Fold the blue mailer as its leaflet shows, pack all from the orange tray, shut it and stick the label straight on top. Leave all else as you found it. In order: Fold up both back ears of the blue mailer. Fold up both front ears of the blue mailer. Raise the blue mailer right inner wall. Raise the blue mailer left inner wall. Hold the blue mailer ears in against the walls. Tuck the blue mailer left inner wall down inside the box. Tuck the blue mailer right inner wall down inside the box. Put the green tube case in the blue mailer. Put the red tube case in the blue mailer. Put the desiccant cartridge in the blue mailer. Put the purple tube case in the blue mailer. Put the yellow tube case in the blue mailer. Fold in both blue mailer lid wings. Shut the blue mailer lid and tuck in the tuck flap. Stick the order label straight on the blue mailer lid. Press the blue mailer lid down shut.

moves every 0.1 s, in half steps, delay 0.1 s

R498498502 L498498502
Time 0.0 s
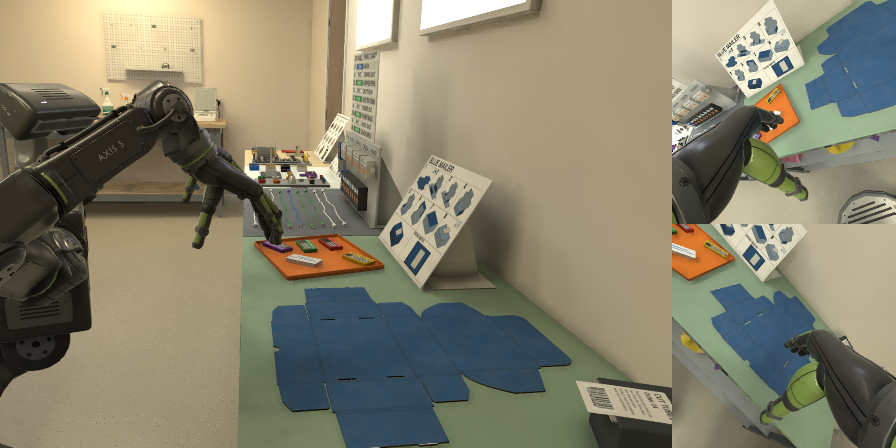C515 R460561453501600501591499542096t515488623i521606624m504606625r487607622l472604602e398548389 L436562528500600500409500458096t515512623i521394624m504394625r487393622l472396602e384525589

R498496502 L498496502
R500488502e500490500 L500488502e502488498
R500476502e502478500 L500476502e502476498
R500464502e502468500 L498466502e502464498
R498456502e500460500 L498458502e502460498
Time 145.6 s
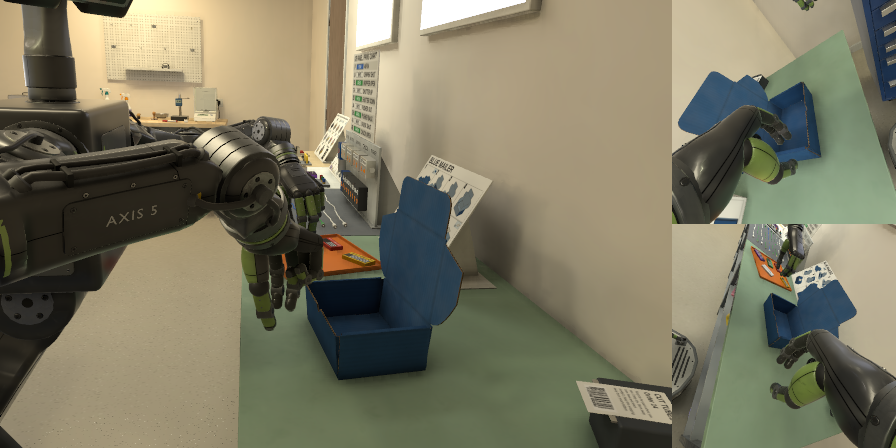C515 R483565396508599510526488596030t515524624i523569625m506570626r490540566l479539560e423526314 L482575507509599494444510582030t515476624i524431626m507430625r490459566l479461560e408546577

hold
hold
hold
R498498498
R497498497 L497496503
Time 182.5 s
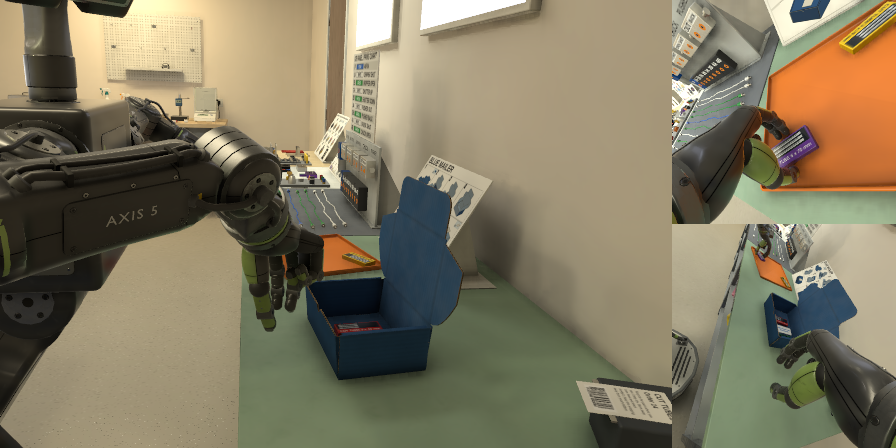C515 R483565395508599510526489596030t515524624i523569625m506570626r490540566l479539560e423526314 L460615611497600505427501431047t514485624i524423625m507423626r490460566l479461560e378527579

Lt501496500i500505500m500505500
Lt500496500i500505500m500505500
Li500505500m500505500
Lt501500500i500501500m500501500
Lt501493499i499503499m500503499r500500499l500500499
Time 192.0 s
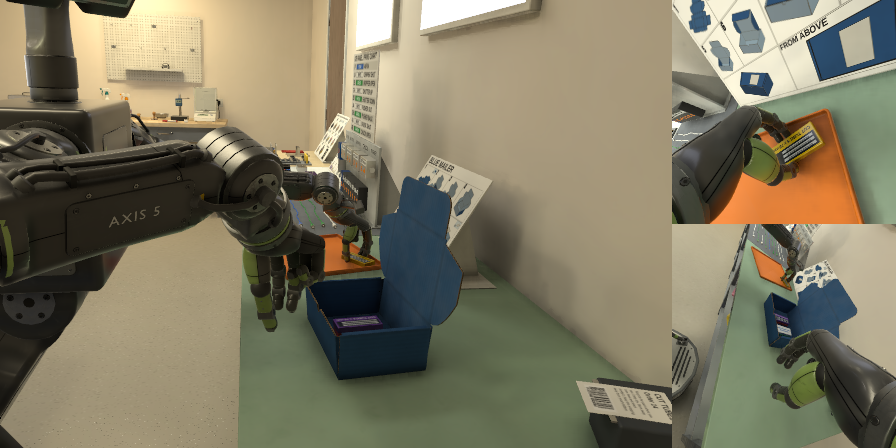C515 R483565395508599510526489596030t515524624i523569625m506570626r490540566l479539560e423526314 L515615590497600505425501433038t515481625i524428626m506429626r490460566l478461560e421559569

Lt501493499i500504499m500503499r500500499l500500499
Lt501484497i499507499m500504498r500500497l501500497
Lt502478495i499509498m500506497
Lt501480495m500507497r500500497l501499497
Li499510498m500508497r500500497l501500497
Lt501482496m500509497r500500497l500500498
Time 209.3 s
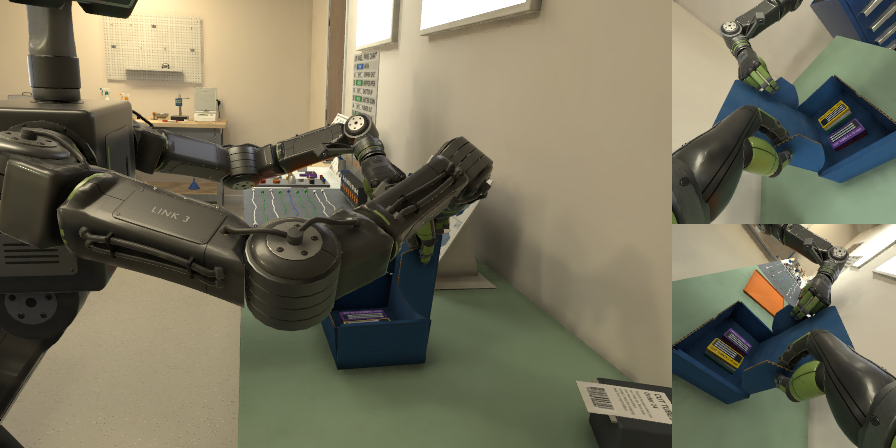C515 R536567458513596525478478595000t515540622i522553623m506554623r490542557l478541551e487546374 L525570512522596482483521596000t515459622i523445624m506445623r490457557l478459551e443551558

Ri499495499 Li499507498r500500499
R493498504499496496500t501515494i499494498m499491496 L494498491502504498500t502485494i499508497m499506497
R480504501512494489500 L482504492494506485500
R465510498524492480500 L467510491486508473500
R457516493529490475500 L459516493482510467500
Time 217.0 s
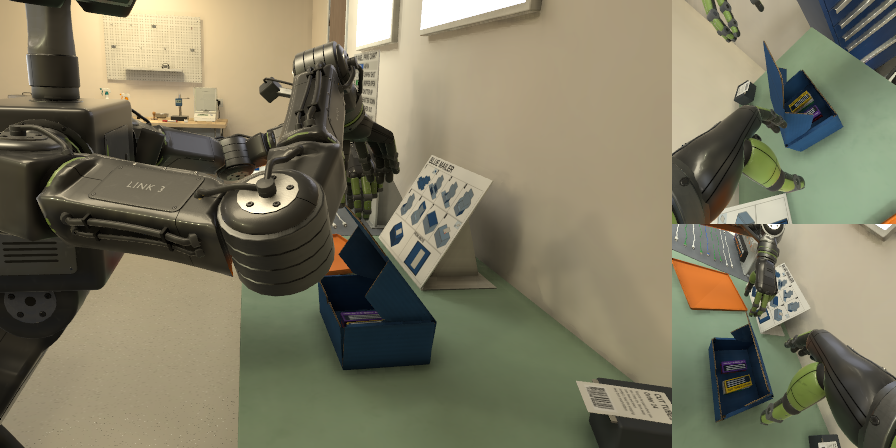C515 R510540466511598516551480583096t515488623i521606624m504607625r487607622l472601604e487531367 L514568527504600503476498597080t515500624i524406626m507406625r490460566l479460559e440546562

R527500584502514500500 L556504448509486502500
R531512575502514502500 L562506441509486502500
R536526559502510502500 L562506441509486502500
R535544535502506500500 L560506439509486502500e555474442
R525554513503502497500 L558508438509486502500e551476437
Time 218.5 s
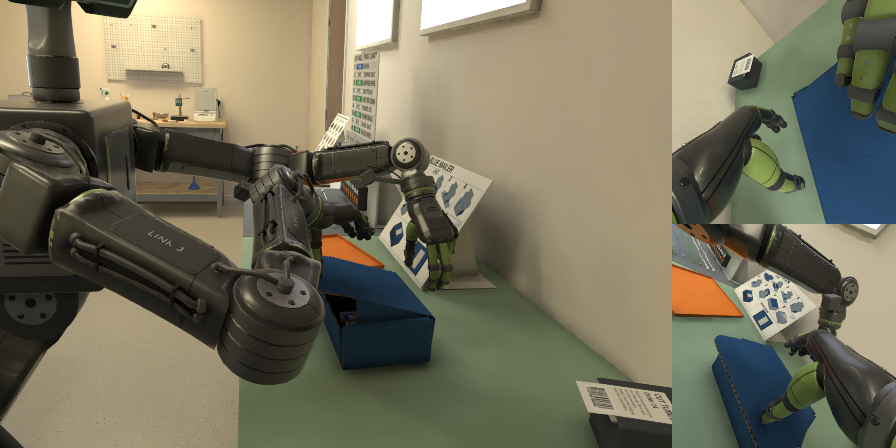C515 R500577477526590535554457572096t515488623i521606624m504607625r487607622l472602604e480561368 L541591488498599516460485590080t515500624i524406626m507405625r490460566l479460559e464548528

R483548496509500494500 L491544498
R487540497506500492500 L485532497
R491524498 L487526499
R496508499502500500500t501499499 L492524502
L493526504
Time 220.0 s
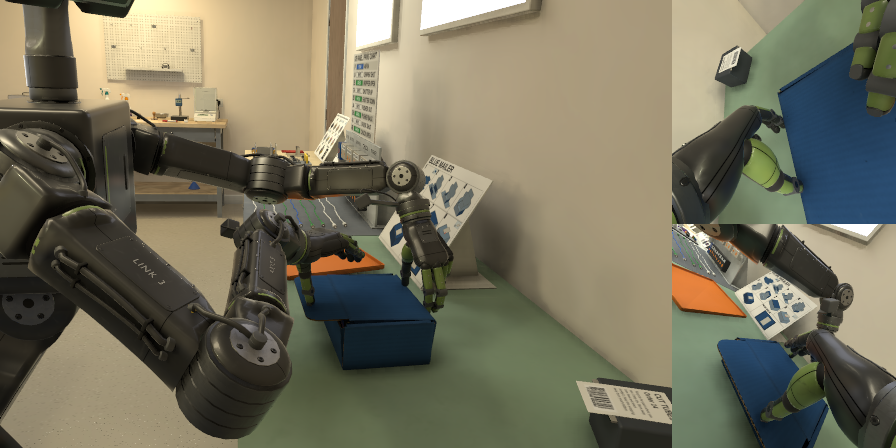C515 R498586477529587539552451570096t515489623i521606624m504607625r487607622l472602603e475570365 L540598487499598518460483590080t512503624i523407626m507408625r490460565l479460558e464552527

Rt499498499 Lt503486501i500504500m500503500r500500497
L495522507t503490501i500501500m500499500r500500497l501499498
Lt503493501i500498500m500497500l501499498
Lt503495501m500497500r500500497l500499498
Lt503496501i501498500m500497500r500499499
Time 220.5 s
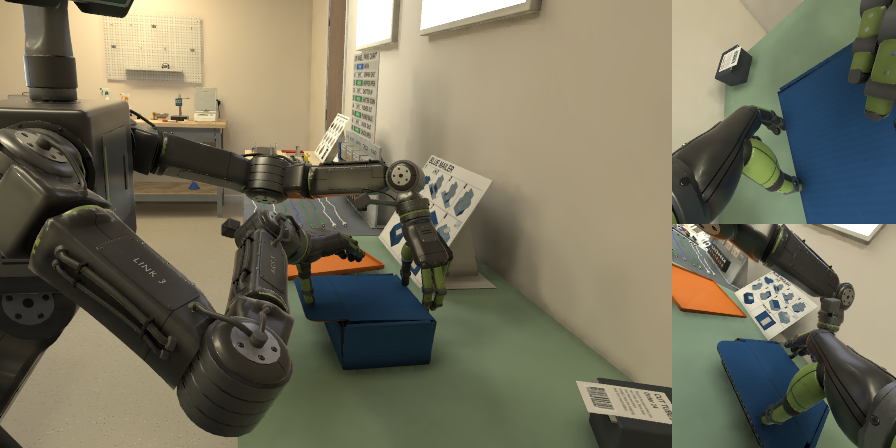C515 R498586477529587539552451570096t515487622i521606624m504607625r487607622l472603603e475570366 L540598487499598518460483590077t512502624i523409626m506409625r490460560l479459554e464552527

Rt501500500 Lr500499500l500500501
Rt501501500 Lt503496501i501498500r500500502l500501502
Lt503494501i500499500
Rt500501501 Lt503491501i500501500m500502500
Lt503487501i500503500m500503500r499499498l500499498
Lm500503500r500500497l501499498
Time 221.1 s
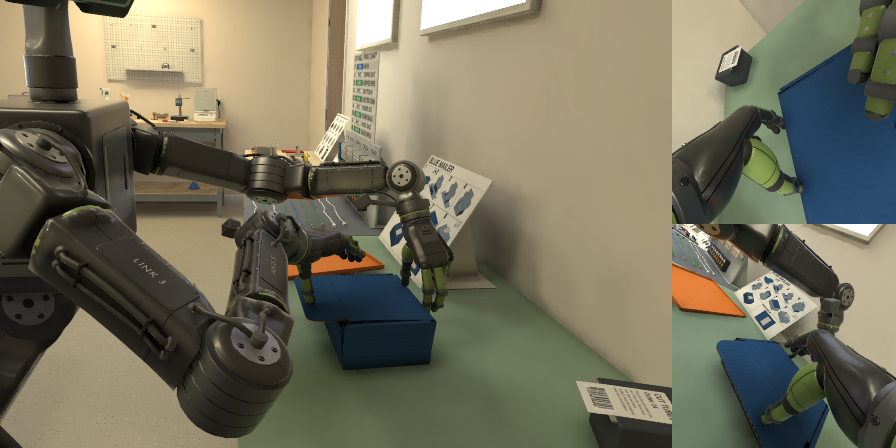C515 R498586477529587539552451570096t515488623i521606624m504607625r487607622l472603603e475570366 L540598487499598518460483590079t512503624i523409626m506409625r490459561l478460555e464552527

Rt500499500 Lt503489502i500501500m500501500r500500497l501499498
R498506500503500497500 Lt503493501i500499500m500498500r500499498l500500498
R495520497512502491500e474528483 L495520507t503495501r500499500l500501500
R497532495518502488500 Lt503496501i500498500m500497500r500500502l500501501
R503536495516500488500 L495518507i500498499r500501503l501501503
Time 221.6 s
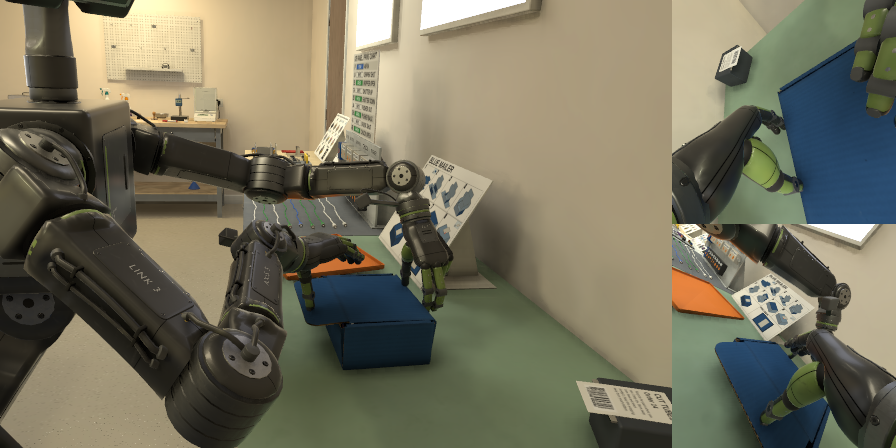C515 R498588476534582546550443565096t514488623i521606624m504607625r487607622l472603603e470574363 L540598487499598518460483590079t512502624i523408626m506408625r490458559l478460554e464552527

R503538497512500489500t501500500 Lt503496501r500501503
R489536498508502492500 Lt503495501l500500502
R477534497505502495500 Lt502497501i500498500m500499500r500500502l500500502
R501500504500500500500 L501500504500500500500t502497500r500500502
R512488506t500498499 Lt502496501m500499500r500500502l500500502
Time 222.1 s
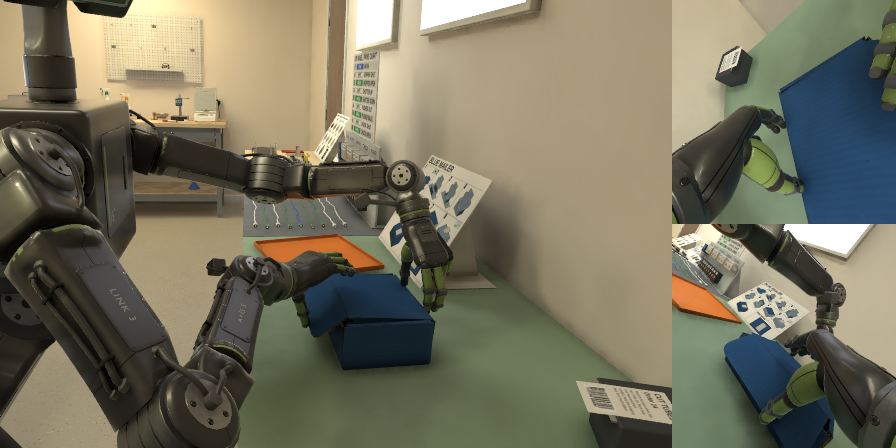C515 R495594475537579549548438562096t517486622i521606624m504606625r487607622l472603603e464581360 L540598487498598520460481590081t514502624i523405625m506406625r490459563l479460557e464552527

Lt503497500r500500502l500500502
Rt496504501 Li502501500r500500502
Rt496506502 Li502501500
Rt495506502 Lt502497501
Rt495507502 Li502502500
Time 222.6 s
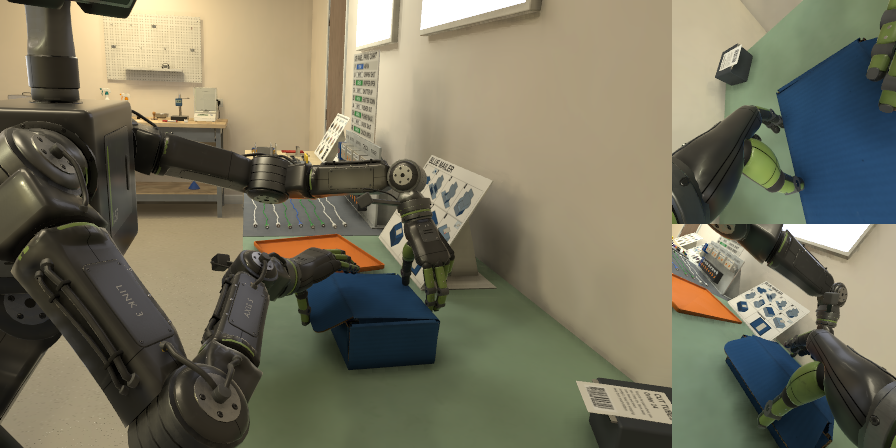C515 R496593476537579550548438562096t517485622i521606624m504606625r487607622l472603603e464580361 L540598487499598519460482590081t515501624i523405625m506406625r490459566l478460559e464552527

R496508499501500496500 L492506500494500499500
R485526495505500493500t495506501 L491514504491500498500i503502501
R483530496t495503500 L489518505492502500500
Rt496500499 L489518507494502501500i503501500
R507496503t498496498 Lt503495501
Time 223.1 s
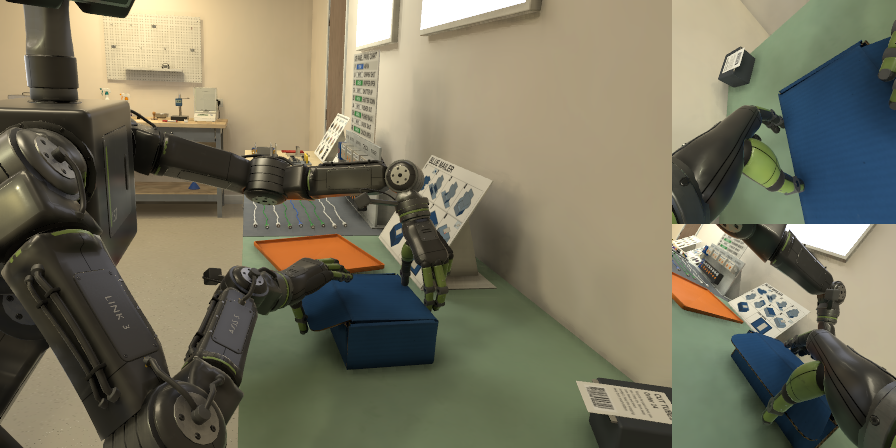C515 R494597475539576551546435561096t512488622i521606624m504606625r487607622l472603603e459584359 L540597487499599516459485590082t514503624i523406626m506406625r490459566l478460559e463553528

R517484504 Lt504494501
R524476507t498498499 L491518506
R528472506 L489518505
R530470505 L486520503t505493501
R528468506t493505502 L482520504
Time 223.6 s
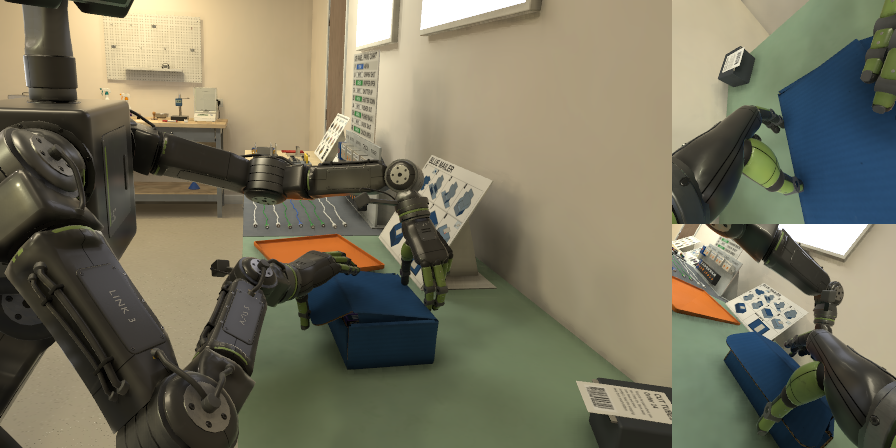C515 R499592476539577551547436561096t518478618i521606624m504606625r487607622l472603603e463581361 L540597487500598517459484590082t512503624i522406625m506406625r490459566l478460559e463553528

R528466506t491506502e528472506 Li504501500
R526466506498500498500e532468505 Lt509493501
R524468507496500499500t490507502e532466507 Lt510493501
R524468507494498501500t490507502 Lt511492501i505502501
R528472508493498504500 Lt512492502i505503501
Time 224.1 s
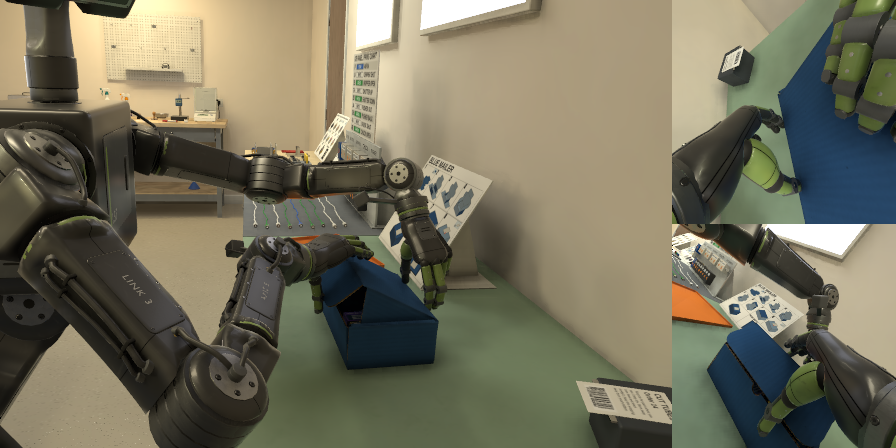C515 R504584477538579549548438562096t514479618i521606624m504606625r487607622l472603603e471574363 L539596487500598518459483590081t510502623i523405625m506406625r490459566l478460559e463552529

R533480509491500504500 Lt513492502i505503501
R527488508491500504500 Lt514492502
R513492505 L490518502t513492501
Lt511493501
Rt499503502
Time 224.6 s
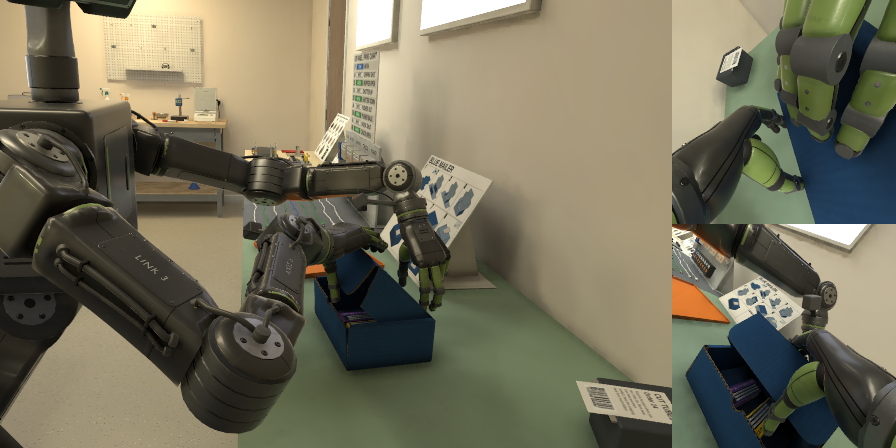C515 R509582478536582545550442565096t510481619i521607624m504606625r487607622l472603603e476568365 L539598487499599517460484590079t514501624i526407626m506406625r490459566l478460559e462553529

hold
R506502507495494503500t501503501i500499501 Li500499499
R515508513486484509500t501503501 Lt511492501
R518512516480478513500t501504501 Li499499499
R512514518478476513500i500499501 Lt512492501i499498500
R500514516480474511500t499505502 Li499498500
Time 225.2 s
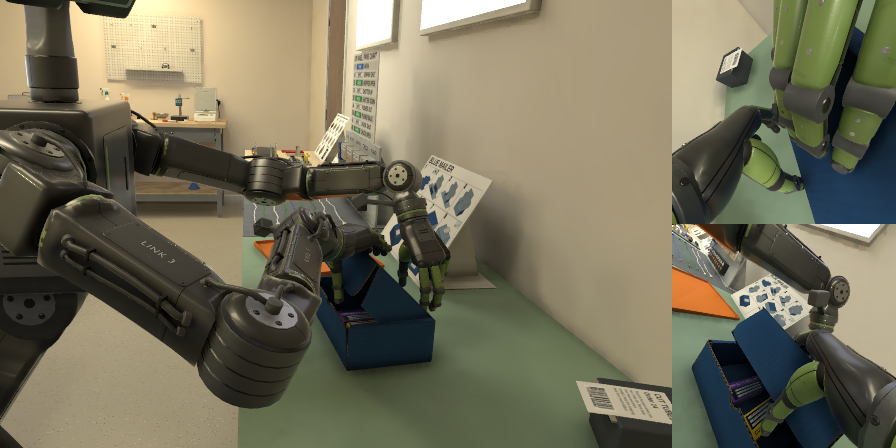C515 R511585481523589539545455577096t514480619i520609623m504606625r487607622l472603603e482556367 L539598487499599517460484591080t514501624i525407625m506406625r490459566l478460559e462553529

R492512512479474509500i501496502 L492516502
R486510509477476509500t498504501i502496502 Li499500500
R480510511476478510500i502496501e524432532
R473508508477484509500e518448533
R468506503483490506500i502498501e510466518
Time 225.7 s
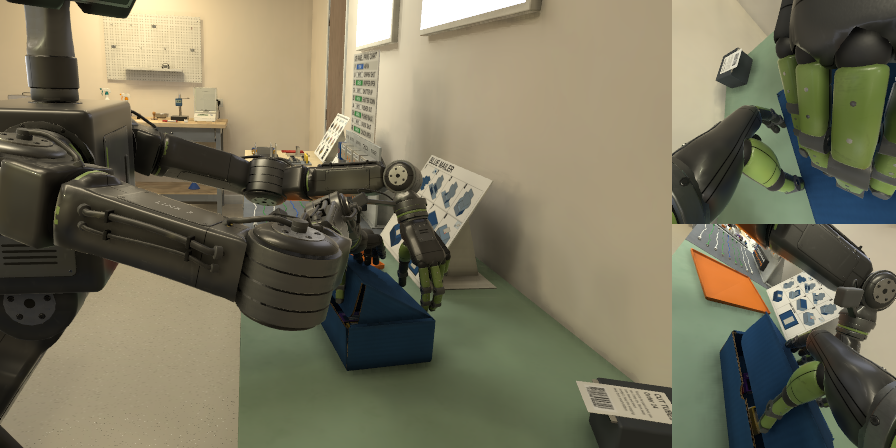C515 R508588483510596526532472590096t516481619i520604625m504606625r487607622l472603603e488541374 L539598487499599516461485591080t515501624i524405625m506406625r490459566l478460559e462553529

R463504498488492503500t497503501e504488507
R460502495t501503503i502502500e500500498
R470500495t502503503i502501500 L494516501
R485502497 Lt509492500
Ri502500500
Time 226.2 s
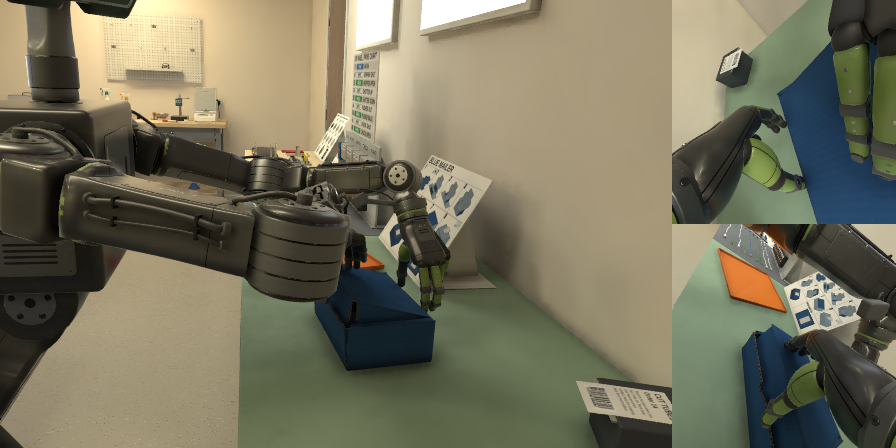C515 R500588482508598520529479593096t515487623i521606624m504606625r487607622l472603603e488540374 L539598487499599516461484591080t517501624i524405625m506406625r490459566l478460559e462553529

hold
Lt508491501
R496508499500498500500 Lt507491501
R494520499500496500500
R493530497500494500500i500499501
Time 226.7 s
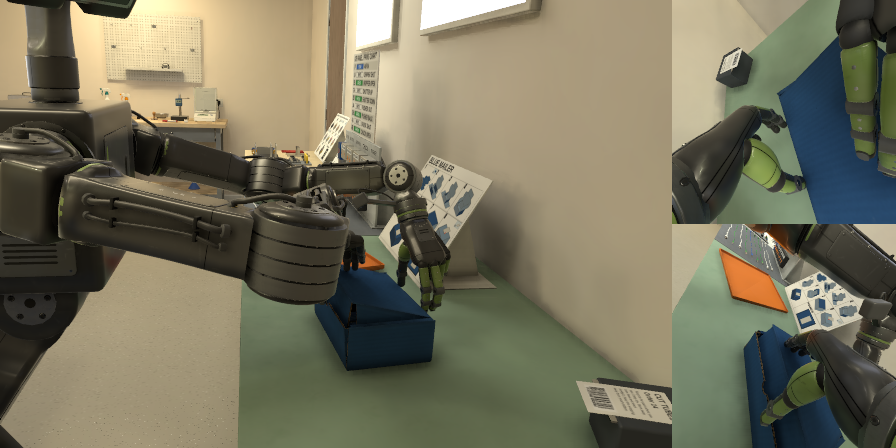C515 R499591482507598521527478594096t515487623i522606624m504606625r487607622l472603603e488541373 L539598487499599516461485591080t517501624i524405625m506406625r490459566l478460559e462553529

R493530497502494500500 Lt506491501
R493530497502494500500
R493530497500494500500i500499500 Lt506491502
R495522497500496500500m500499500 Lt505491502
Ri499501500
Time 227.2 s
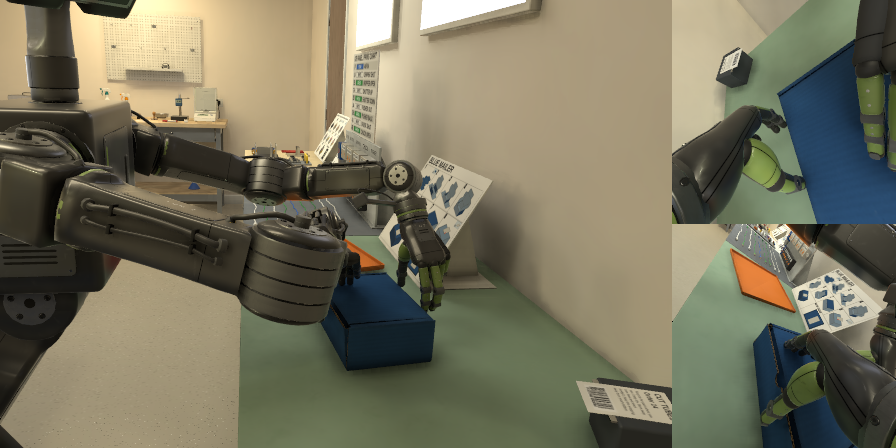C515 R498598481506597522523477594096t515487623i522602625m504608625r487607622l472603603e487545372 L539598487499599516460485591080t516501625i524405625m506406625r490459566l478460559e462553529

R498502500i499503499
Ri499503499m500498500 Lt505491501
hold
Ri500501500
Rt500505502i500499501m500496501r500499500l500499501 Lt504492501i500502500m500501500
R496490501t500515501i500488501m500486500r500488500l500490505 L494506501t500487500i500513500m500512500
R491472498t500515501 L494488501t499489500
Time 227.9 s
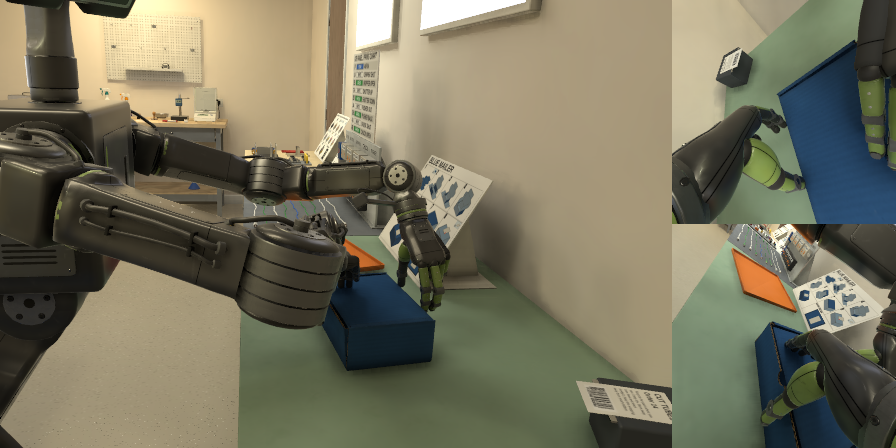C515 R498598481506597522523477594096t515490624i521604625m504607625r487606622l472602604e487545372 L538598487499599516460484590079t516501625i524407625m506407625r490459566l478460559e462553529

R488448494498498498500i500487500m500488500r500489500l501491504 L493462504493496497500i500512500m500512500
R485426487495496497500i500488500m500487500r500489500l501489502 L488432509493492497500t499491500i500512500m500512500
R492418465481488490500i500488500m500488500r500489500l500489501 L470424523493478497500t500491500i500512500m500512500
R506426437465478479500t500502498i500488500m500488500r500489500l500488500 L452436540493460497500t500491500i500511500m500511500
R521436419453470472500t500510500i500488500m500488500r500488500l500489500e493398485 L441456555491450498500t500490500i500505500m500506500
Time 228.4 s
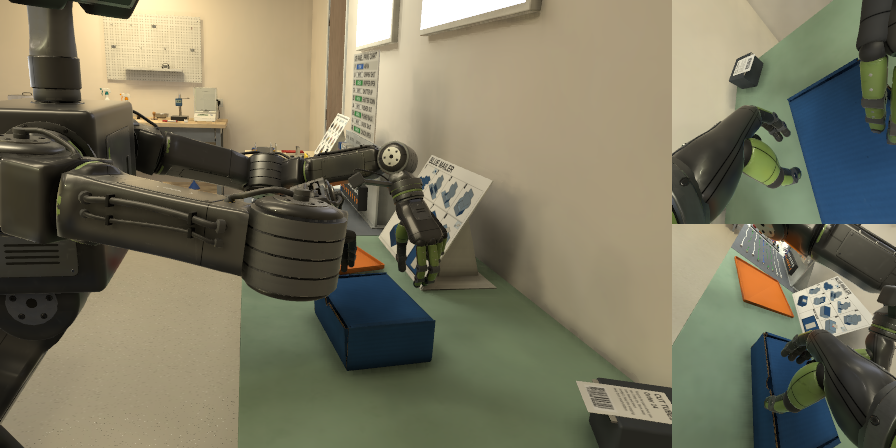C515 R497583475511599513516485598064t515504624i521582625m504583625r487585622l473583609e487529369 L535585491499599512449489585041t515485625i524429625m506428626r490459566l478460559e457552541

R527446414448466469500t500512500i500489500m500488500r500488500l500495500e489412486 L437468557489446498500i500501500m500501500
R533454410446466469500t500511500i500495500m500495500r500493500l500495500e487426495 L437474557489444498500t500492498i499505499m500506498
R537460410444466470500t500510500i500497500m500496500r500494500l500497500 L439476555489444498500t500495500i500501500m500501500e432502569
R543468412446466469500t500502500i500497500m500499500 L445480545489452498500t501490498i500505499m500505499r500500499
R553476418446466469500t501511498i500491498m500495499 L459482534494462499500t500501500i500499500m500499500r500500501
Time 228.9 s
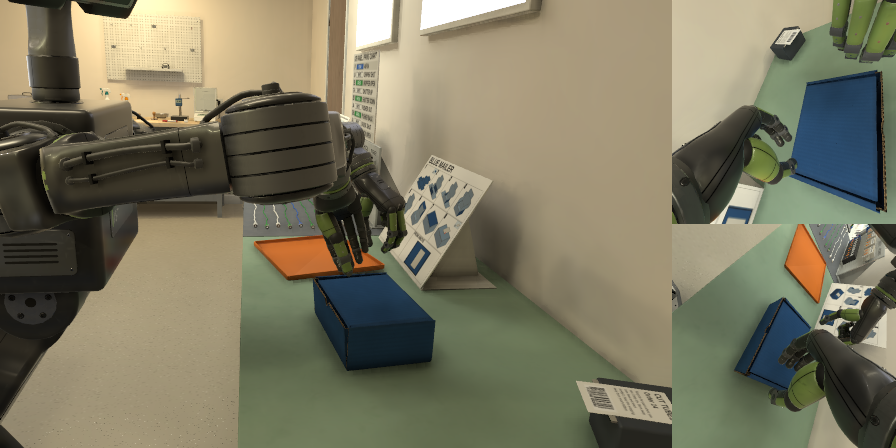C515 R506570451540588476488531594036t515520625i521570625m504571625r487571622l473573609e483510366 L519578506498600502414498550024t515473624i523434625m506434625r490459566l478460559e439554561

R566492421446466469500t500504500i500498500m500499500 L474490520496476501500t500501500m500498500
R578504429446466469500t501514497i500495499m500497499
R590516434446466469500t500498501i500504501m500501501
R597526439445466467500t499497501e507500521
R601532440445464467500e509506521
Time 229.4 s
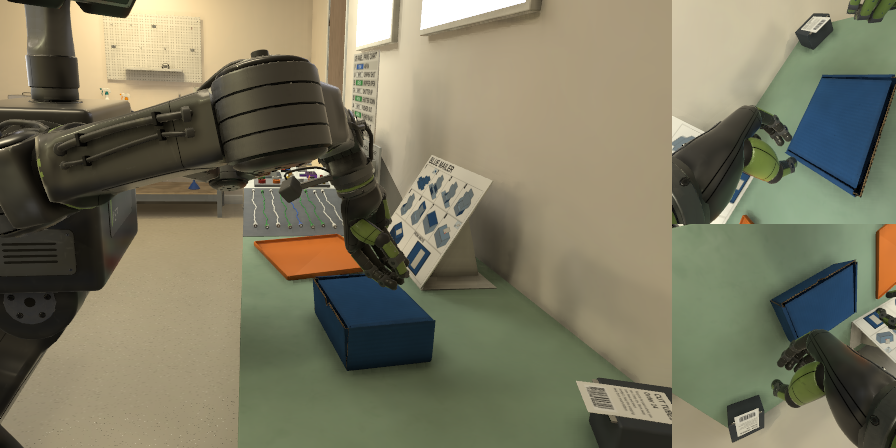C515 R528569431572555458479576562025t516528624i521566625m504568625r487570622l473572609e483508368 L514576509499600499407499537024t515473624i523434625m506433625r490460566l478460559e435554563

R603532439447464467500e510514516
R603534439448466469500
R603536439448466469500
R592530446454468471500e510546498
R571522459464474477500e508552492
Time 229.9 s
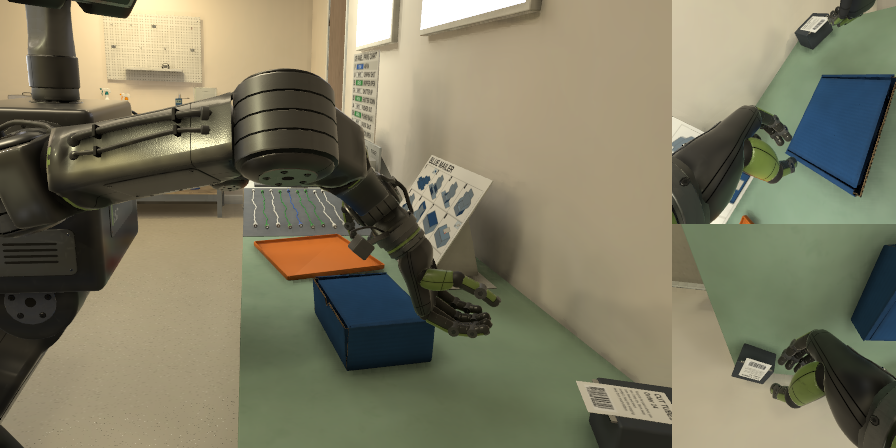C515 R559577415595508470495599510030t515524625i521569625m504569625r487570622l473572609e486514371 L514576509498600499407499538024t515473624i523434625m506433625r490459566l478460559e435554563

R541514474478484486500e505536493
R514504489e501516496
R500502498498498498500e502510502
hold
R498498500
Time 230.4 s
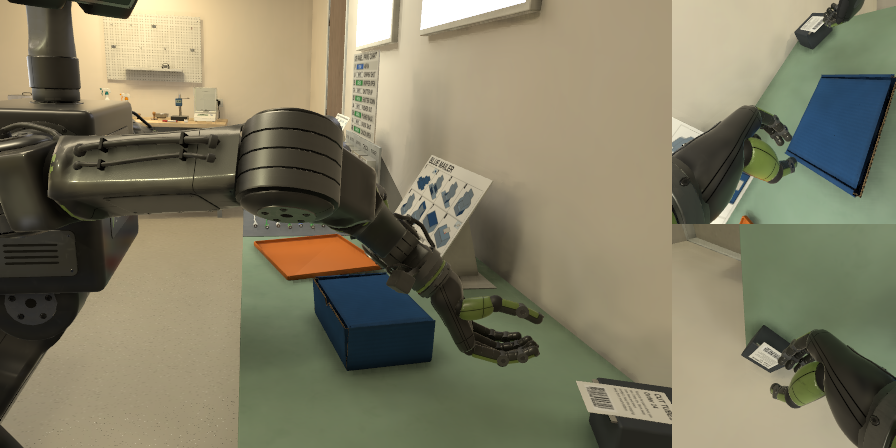C515 R565579412597499477501600500030t515524625i521569625m504569625r487570622l473572609e487519370 L514576509499600499407499538024t515473624i523434625m506433625r490459566l478460559e435553563

hold
hold
hold
R497498495
hold
R497498497
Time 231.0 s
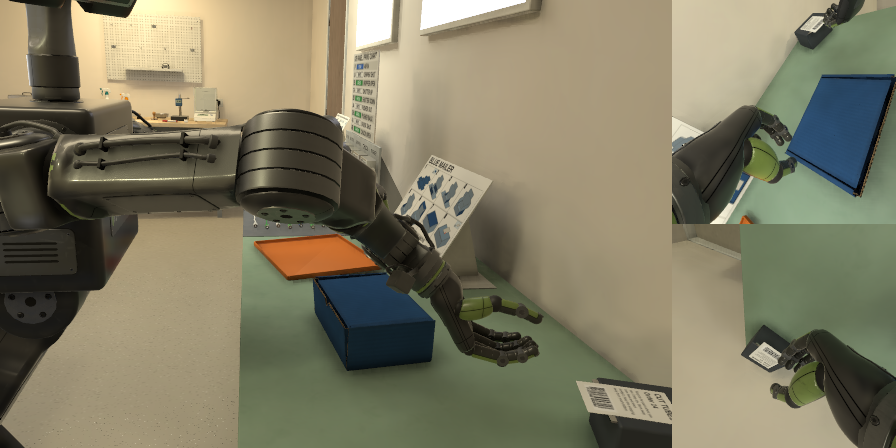C515 R565579411597499477501600500030t515524625i521569625m504569625r487570622l473572609e486519369 L514576509498600499407499538024t515473624i523434625m506433625r490459566l478460559e435553563

hold
hold
R500514498
R503534497
R510558498
R518570496
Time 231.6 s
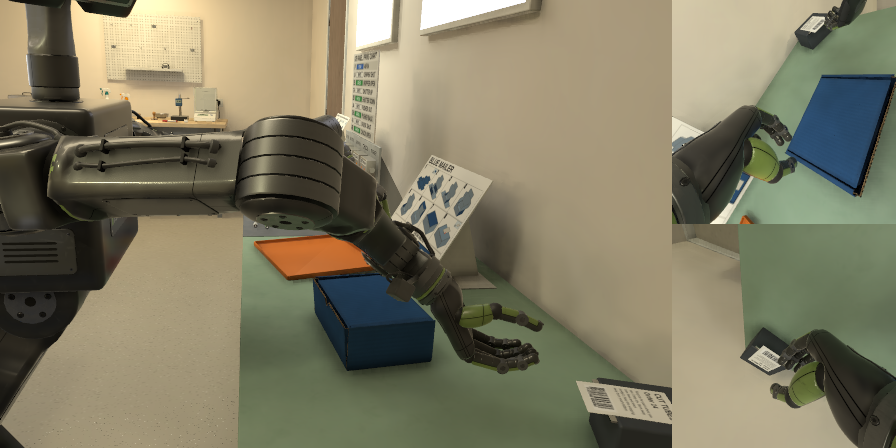C515 R566584411597499477501600500030t515524625i521569625m504569625r487570622l473572609e487524371 L514576509498600499407499538024t515473624i523434625m506433625r490459566l478460559e435553563

R535562490e508558517
R552544486e504554518
R556524483
R548506487
R541500491
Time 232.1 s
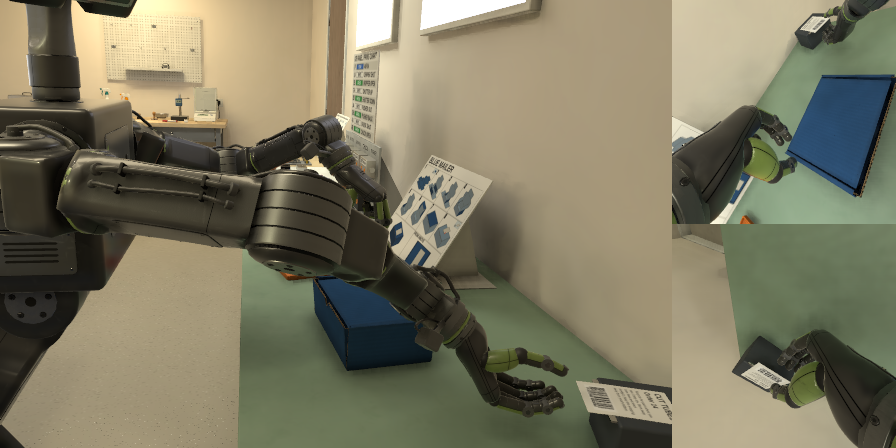C515 R579597408597499476501600500030t515524625i521569625m504569626r487570622l473572609e489535376 L514576509498600499407499538024t515473624i523434625m506433625r490459566l478460559e435553563

R533496490
R517496494
R505496497
hold
hold
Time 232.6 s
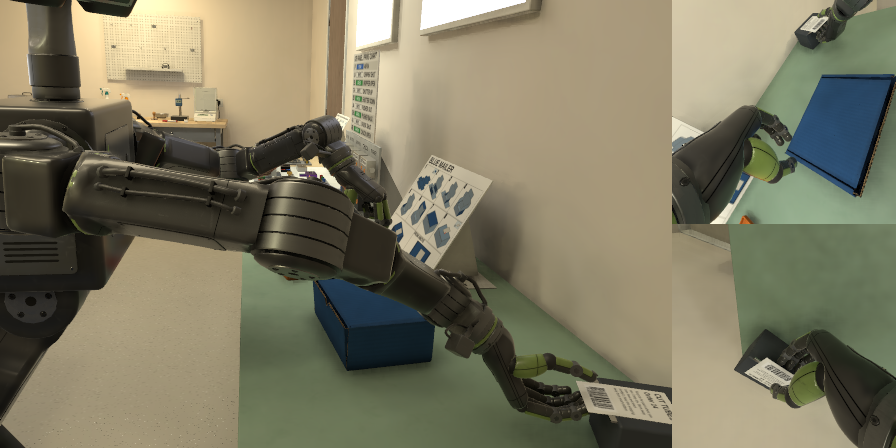C515 R584597407597499477501600500030t515524625i521569625m504569626r487570622l473572609e489536378 L514576509498600499407499538024t515473624i523434625m506433625r490459566l478460559e435553563

Rt500506500i500495500m500495500r500494500l500495500
hold
Rt500506500i500495500m500494500r500494500l500495500
Rt500505500i500495500m500494500r500494500l500495500
Rt500505500i501495500m500494500r500494500l500495500
Rt500505500i501495500m500494500r500494500l500495500
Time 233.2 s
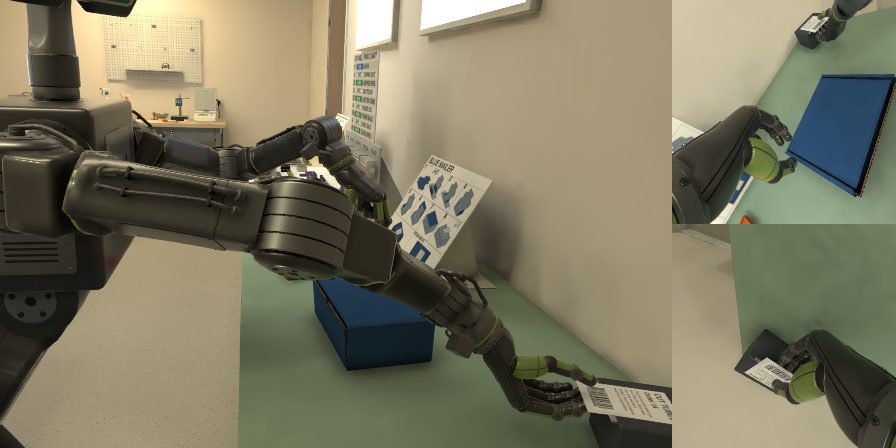C515 R584597407597499477501600500013t515533625i521561626m504560626r487560622l472564609e489536378 L514576509498600499407499538024t515473624i523434625m506433625r490459566l478460559e435553563

Rt500505500i500495500m500494500r500494500l500495500
Rt500505500i500495500m500494500r500494500l500495500
Rt500505500i500494500m500494500r500494499l500495500
Rt500506500i500494500l500495500
Rt500504499i500498499m500499499r500495500l500492500
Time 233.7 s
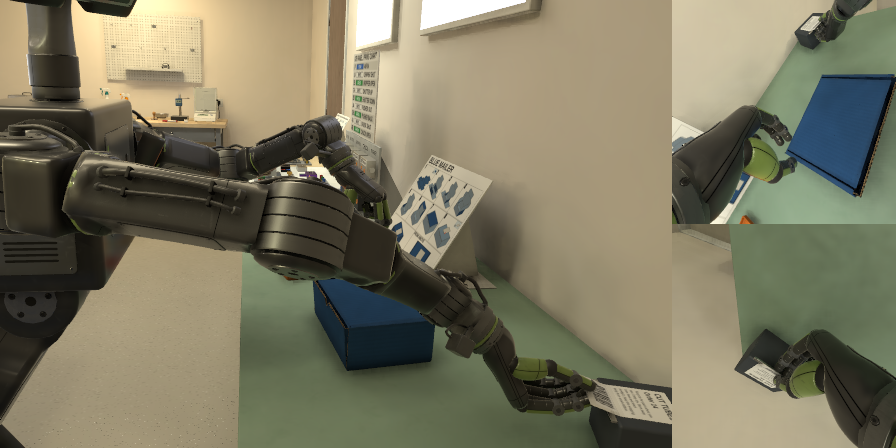C515 R584597407597499477501600500000t515538625i521553626m504553626r487551621l472556609e489536378 L514576509498600499407499538024t515473624i523434625m506433625r490459566l478460559e435553563

Rt501509497i499497498m500497498
Rt502514494i499495496m500496497r500498500
Rt502515494
Rt502516494i500492496m501494498r500499500l501499500
Rt501514496m501493498
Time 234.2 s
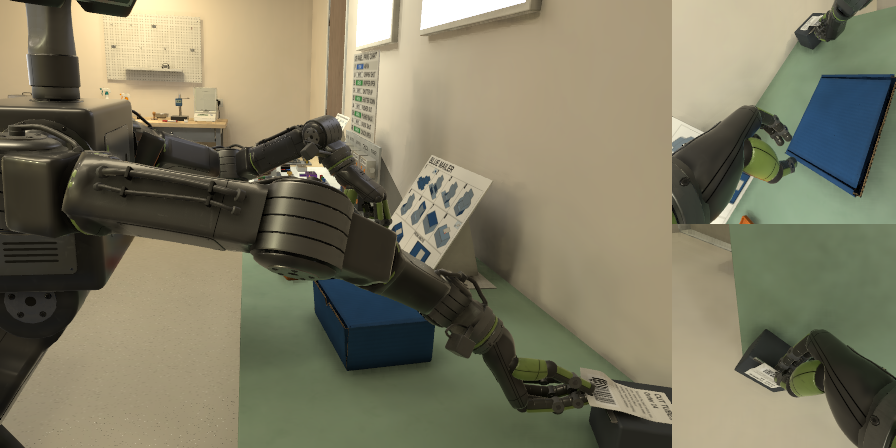C515 R584597407597499477501600500000t515542624i521553625m504553625r487548622l472550609e489536378 L514576509498600499407499538024t515473624i523434625m506433625r490459566l478460559e435553563

hold
Rt501514495m500493497
hold
R498494498
R496478499
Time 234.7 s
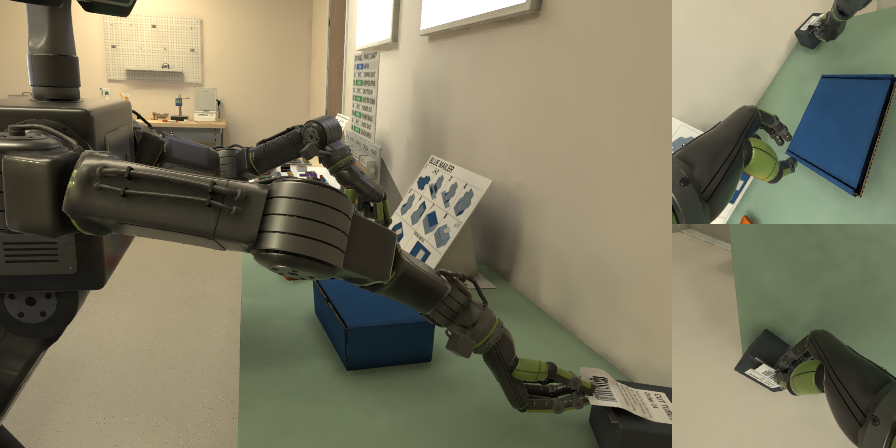C515 R584597407597499477501600500000t515541625i522552625m504552626r487547622l473549609e489536378 L514576509498600499407499538024t515473624i523434625m506433625r490459566l478460559e435553563

R496460499
R492448500
R488442503
R481436504
R469432509
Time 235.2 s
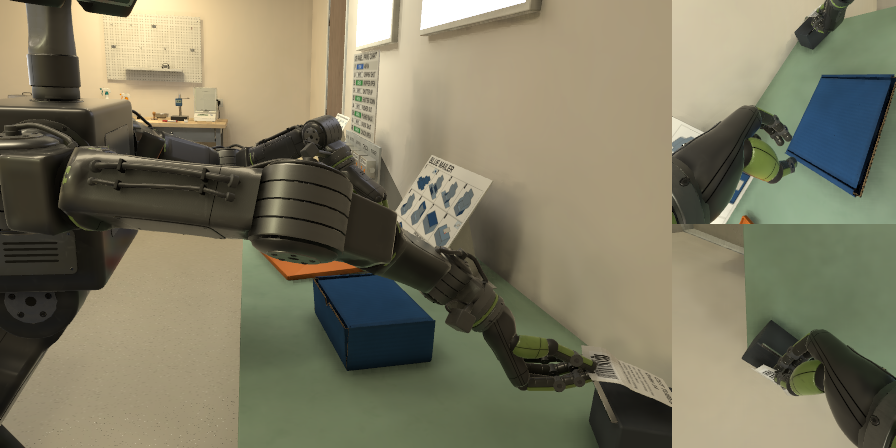C515 R582585407597499477501600500000t515541625i522552625m504551626r487547622l473549609e488528373 L514576509498600499407499538024t515473624i523434625m506433625r490459566l478460559e435553563

R453434521500498500500e489452480
R437442537500494502500e491454486
R419464558500488502500e491464490
R406484575500484502500
R400498582498482502500
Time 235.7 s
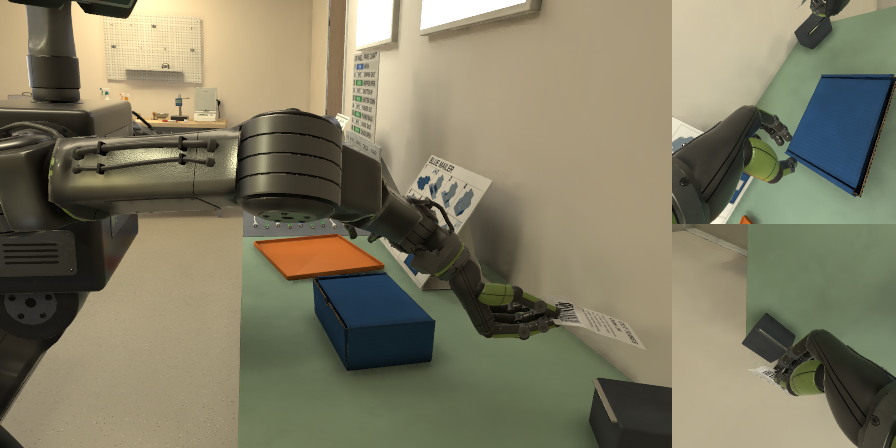C515 R566572417599500484500600500000t515541625i522552625m504551626r487547622l473549609e486517369 L514576509498600499407499538024t515473624i523434625m506433625r490459566l478460559e435553563

R400500584498482502500
R400502584501482504500
R402500582501482504500
R400500582498482502500
R400500582498482502500e510490561
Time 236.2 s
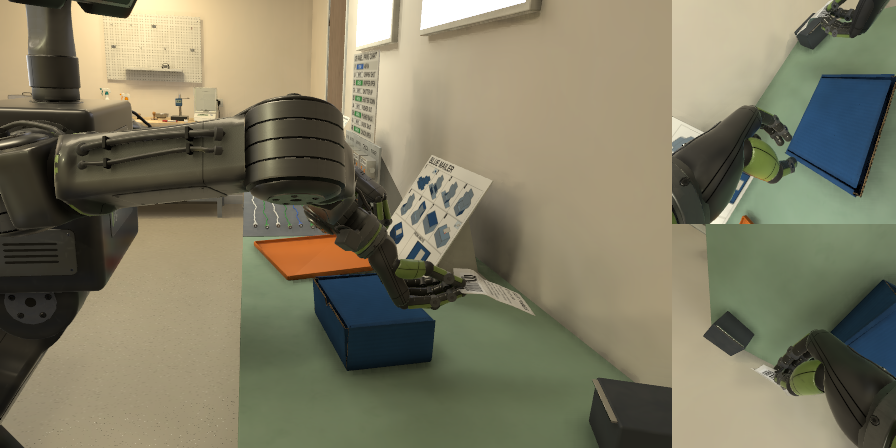C515 R540572440600503501497600499000t515541625i522552625m504551626r487547622l473549609e488516378 L514576509498600499407499538024t515473624i523434625m506433625r490459566l478460559e435553563

R402500582501482504500
R404500582501482504500
R404500582501482504500
R407502579501482504500
R428512572499484506500
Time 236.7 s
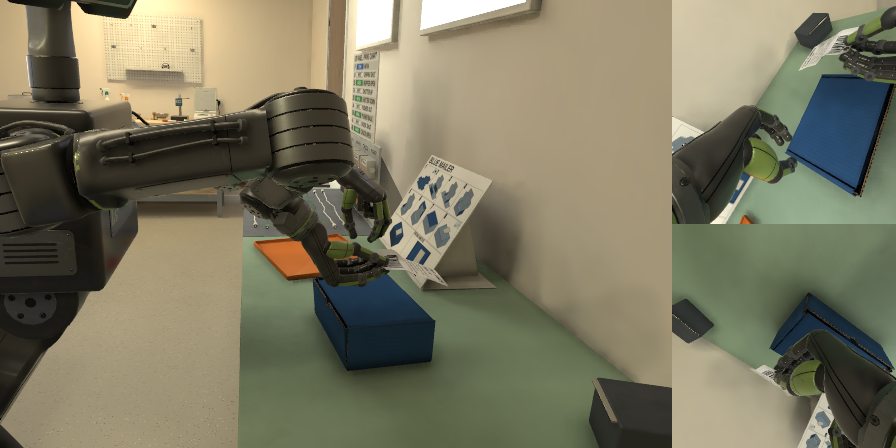C515 R511573465598507519493600498000t515541625i522552625m504551626r487547622l473549609e489515397 L514576510498600499407499538024t515473624i523434625m506433625r490459566l478460559e435554563

R455524564498486511500
R489528542497492513500
R514524515496498511500
R515514501
R505504497500498502500
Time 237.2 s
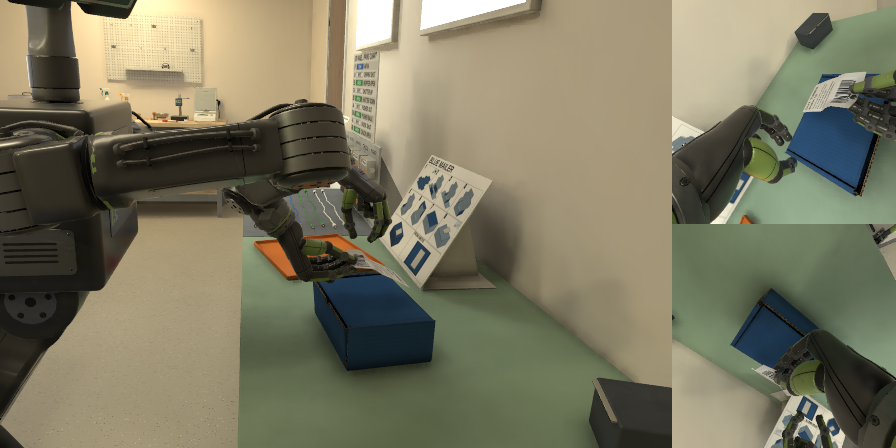C515 R508579475596516525485599495000t515541625i522552625m504551626r487547622l473549609e489519404 L514576510498600499407499538024t515473624i523434625m506433625r490459566l478460559e436554563

Rm501492496
hold
R498500498
R497514497493502506500
R495526495486504509500
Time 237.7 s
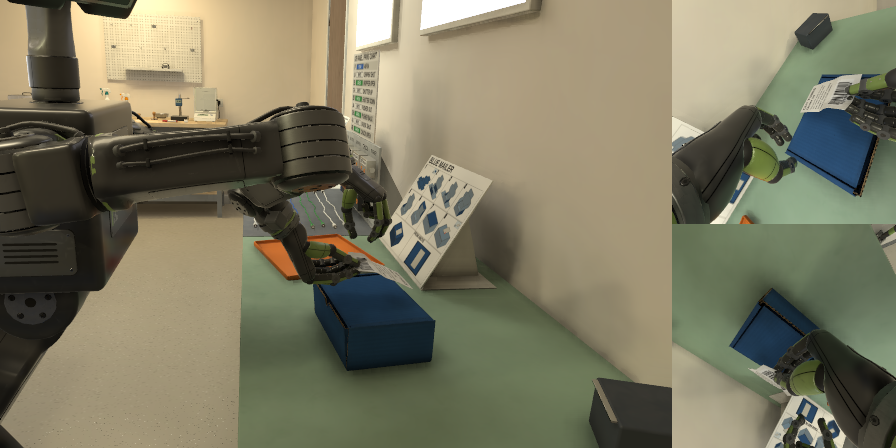C515 R508581475595518525483598494000t515541625i522552625m504551626r487547622l473549609e489520404 L514576510498600499407499538024t515473624i523434625m506433625r490459566l478460559e435554563

R495518497489502507500
hold
R497498497
R497498497
hold
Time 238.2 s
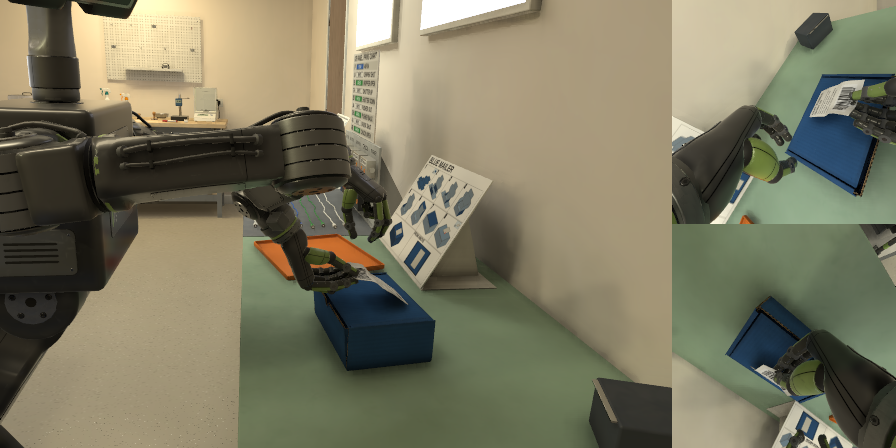C515 R507584475595522523480597489000t515541625i522552625m504551626r487547622l473549609e489521406 L514576510498600499407499538024t515473624i523434625m506433625r490459566l478460559e435554563

hold
R500502498 L504502483500498500500t500496500i500503500m500504500
R500504498498500502500 L510508465500496500500
R500506498 L518512443500494500500i500503500m500504500
R500506498499500504500 L523514429500492500500t500494498m500502499r500500499
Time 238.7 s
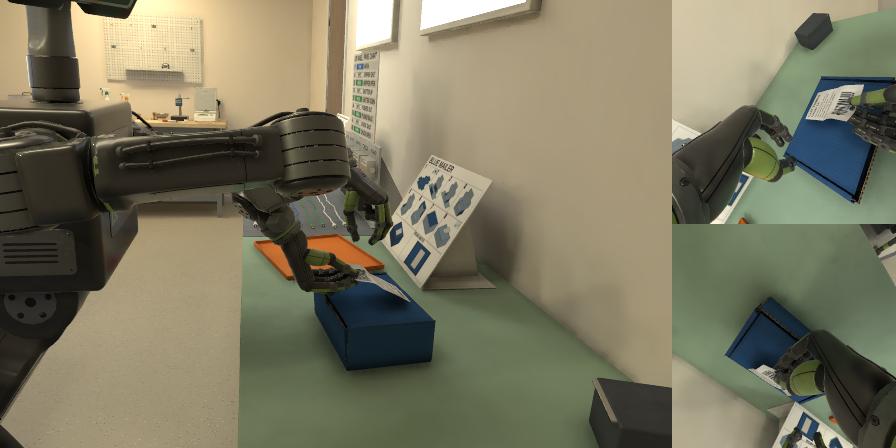C515 R508585475595523523479597488000t515541625i522552625m504551626r487547622l473549609e489521406 L516578505498600499407499536018t515470624i523436625m506436625r490459566l478460559e440555559

R498506498 L525518422500490500500t500499500m500501500
R498506498500500502500 L526518424500490500500t500493498i500503499m500503499r500500499
R498504498500500502500 L524520427500492500500t501486496i499507498m499507498r500500497l500500498
L522524433500492498500t500499500i500501500m500501500r499500500l501500500
L513536456t501496499i500503500m500502499r500500499l501500499
